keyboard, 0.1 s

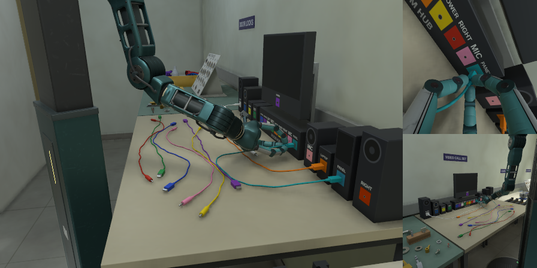R 239 315 856, 93 33 14, 29 -47 -83, 9, tips 0 -12 153, 11 6 152, -12 7 153. Base. Camera 1210, -1 30 95, 100 3 0

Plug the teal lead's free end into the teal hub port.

> x9 thumb 0 2 -1 index -2 -1 -2 middle 1 -1 -2
